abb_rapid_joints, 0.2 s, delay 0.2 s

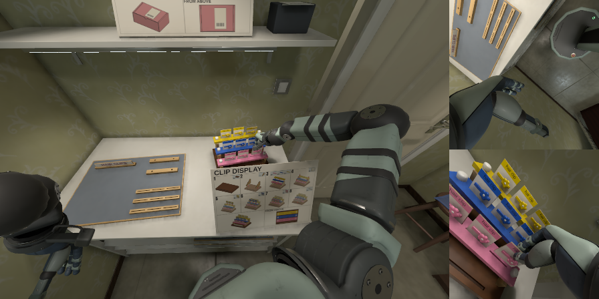R joints 133 56 14 100 21 16 -43, 542 -430 150, 9 -2 -100, 97 -23 9, 0, tips 13 31 104, 20 42 105, 4 43 105, -8 36 47. L joints 162 23 41 133 70 -51 -31, 265 248 337, -71 44 -55, -62 0 79, 81, tips 13 10 103, 18 -89 104, 3 -90 105, -11 -90 102. Torso joints 826. Base. Head -26 47. Camera 125 -36 719, 61 -30 -73, -43 -90 0
T_ROB_R: MoveAbsJ [132.9,56.3,13.6,99.7,20.7,16.0,-42.5], vmax, fine, tool0;
T_ROB_R: g_MoveTo 0.0;
T_ROB_R: Set_thumb [12.5,31.5,104.2];
T_ROB_R: Set_index [19.7,41.9,105.4];
T_ROB_R: Set_middle [4.4,43.0,104.7];
T_ROB_R: Set_ring [-8.2,36.4,47.1];
T_ROB_L: MoveAbsJ [161.9,23.4,40.6,133.4,70.0,-50.7,-31.4], vmax, fine, tool0;
T_ROB_L: g_MoveTo 80.6;
T_ROB_L: Set_thumb [12.6,10.3,103.3];
T_ROB_L: Set_index [17.7,-89.0,104.3];
T_ROB_L: Set_middle [3.4,-89.5,105.3];
T_ROB_L: Set_ring [-10.6,-90.1,102.1];
Set_torso [825.7];
Set_base [0.0,0.0,0.0];
Set_head [-25.7,47.1];

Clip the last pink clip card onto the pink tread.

T_ROB_R: MoveAbsJ [129.7,52.6,15.1,98.5,23.1,17.3,-38.9], vmax, fine, tool0;
T_ROB_R: Set_thumb [13.5,39.3,102.0];
T_ROB_R: Set_index [18.8,39.8,103.7];
T_ROB_R: Set_middle [4.7,39.7,103.0];
T_ROB_R: Set_ring [-8.2,36.5,47.1];
Set_base [0.0,0.1,0.0];
